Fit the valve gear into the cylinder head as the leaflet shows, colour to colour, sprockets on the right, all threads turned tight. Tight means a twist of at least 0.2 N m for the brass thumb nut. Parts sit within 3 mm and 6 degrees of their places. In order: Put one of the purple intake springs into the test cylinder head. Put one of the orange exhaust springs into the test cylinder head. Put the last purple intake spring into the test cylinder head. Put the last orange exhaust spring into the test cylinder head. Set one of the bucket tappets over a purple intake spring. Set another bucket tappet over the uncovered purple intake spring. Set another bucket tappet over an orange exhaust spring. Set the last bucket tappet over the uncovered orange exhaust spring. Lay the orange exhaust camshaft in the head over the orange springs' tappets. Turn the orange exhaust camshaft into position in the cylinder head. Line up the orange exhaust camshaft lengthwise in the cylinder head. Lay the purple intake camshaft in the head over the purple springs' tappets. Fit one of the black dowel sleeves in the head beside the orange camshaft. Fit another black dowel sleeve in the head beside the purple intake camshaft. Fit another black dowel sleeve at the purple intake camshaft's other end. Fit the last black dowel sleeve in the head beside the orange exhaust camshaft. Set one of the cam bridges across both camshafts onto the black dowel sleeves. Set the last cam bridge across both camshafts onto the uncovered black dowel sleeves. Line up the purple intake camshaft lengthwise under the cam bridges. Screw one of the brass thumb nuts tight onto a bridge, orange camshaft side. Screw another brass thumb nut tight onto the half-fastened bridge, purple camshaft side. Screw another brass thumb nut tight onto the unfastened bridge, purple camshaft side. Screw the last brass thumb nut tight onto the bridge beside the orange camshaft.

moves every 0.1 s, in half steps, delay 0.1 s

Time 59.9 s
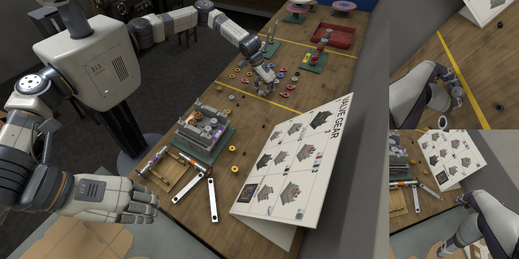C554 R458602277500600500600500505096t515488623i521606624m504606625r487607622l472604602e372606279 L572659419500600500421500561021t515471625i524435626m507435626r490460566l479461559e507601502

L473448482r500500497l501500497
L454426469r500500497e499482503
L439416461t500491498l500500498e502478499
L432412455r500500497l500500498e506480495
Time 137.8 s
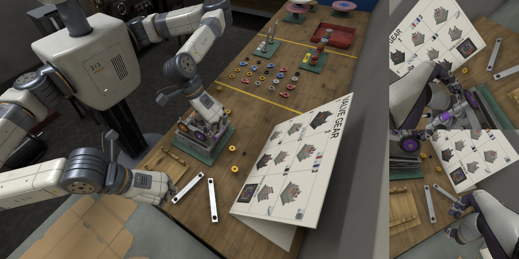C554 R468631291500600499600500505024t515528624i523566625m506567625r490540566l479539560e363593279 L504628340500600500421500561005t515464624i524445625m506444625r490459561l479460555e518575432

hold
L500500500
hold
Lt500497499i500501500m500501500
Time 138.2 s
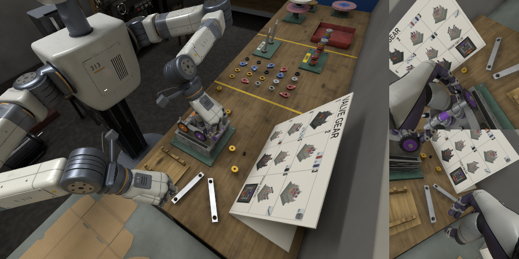C554 R468631291500600499600500505024t515528624i523566625m506567625r490540566l479539560e363593279 L504628340500600500421500561005t515464624i524445625m506444625r490459561l479460555e518575432

Lt500499500i500499500m500500501
Lt500502500i500498500m500498500
Lt500504500i500497500m500496499
Li500497500m500497499
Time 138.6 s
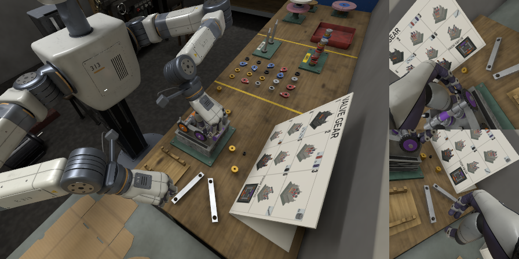C554 R468631291500600499600500505024t515528624i523566625m506567625r490540566l479539560e363593279 L504628340500600500421500561006t515465625i524444625m506443626r490459561l479460555e518575432

Lt500501500i500497500r500500501l500500501
Lm500499500r500500502l500500502
Lr500501503
L502488499500496500500r500501503l500500502
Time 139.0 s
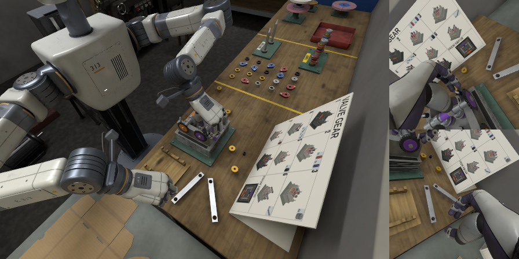C554 R468631291500600499600500505024t515528624i523566625m506567625r490540566l479539560e363593279 L504628340500600500421500561012t515467625i524440625m506440625r490459563l479460557e518575432

L504466500500490500500r500500502
L526458498500482500500t500503500i500496500m500496501r500500502l500500501
L560474495500472500500l500501501e495486494
L584498495500464500500i500497500m500497500e496494493
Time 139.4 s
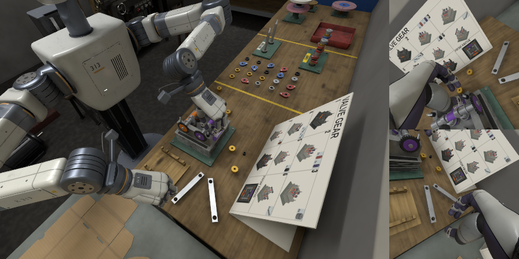C554 R468631291500600499600500505024t515528624i523566625m506567625r490540566l479539560e363593279 L508622340500600500415500553016t515469625i524438625m506438625r490460566l478460558e517573432

L590512494500460500500
L581524494500460500500
L571538494500462500500
L558556496499462498500
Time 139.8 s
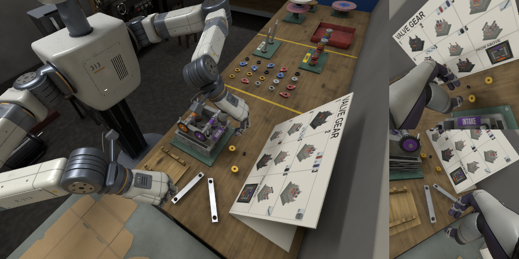C554 R468631291500600499600501505024t515528624i523566625m506567625r490540566l479539560e363593279 L525626339499600500404499528019t515470625i524436625m506436625r490460566l478461559e516574429

L550572498499460498500
L543584497500462500500e494540461
L540586496500462500500e491542460
L532580498499468498500e491540464
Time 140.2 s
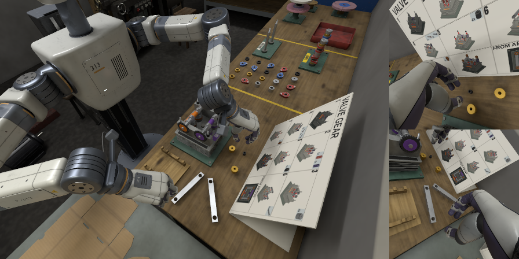C554 R468631291500600499600501505024t515528624i523566625m506567625r490540566l479539560e363593279 L535641338499600500400499501019t515470625i524436625m506436625r490460566l478461559e516581422

L520568499499478498500
L511546499
L504522500500496500500
hold
